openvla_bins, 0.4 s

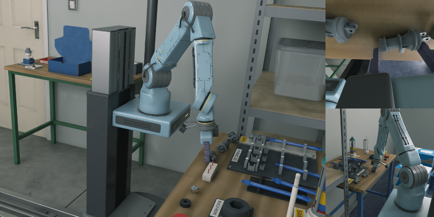R 169 157 1324, 9 96 28, -13 29 -95, 70. Base. Camera 566, 7 -95 -31

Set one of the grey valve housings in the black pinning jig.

127 130 126 128 128 128 241 128 128 128
